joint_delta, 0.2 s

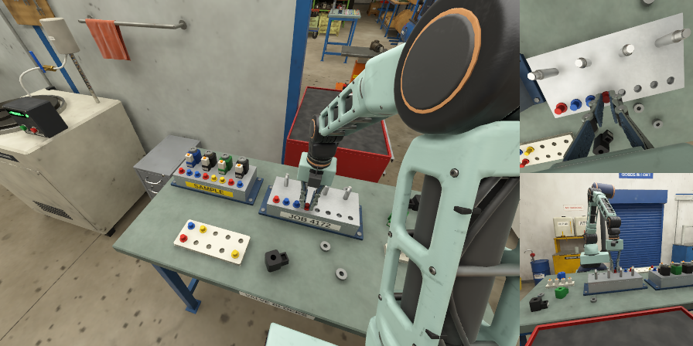R joints -18 22 0 112 0 46 17, 451 131 96, 0 0 -100, 0 -100 0, 14. Torso joints 399. Base. Head 17 44. Camera -3 158 640, 69 21 -69, 29 -96 0

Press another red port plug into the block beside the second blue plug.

R499498500499500504501492 B500500500
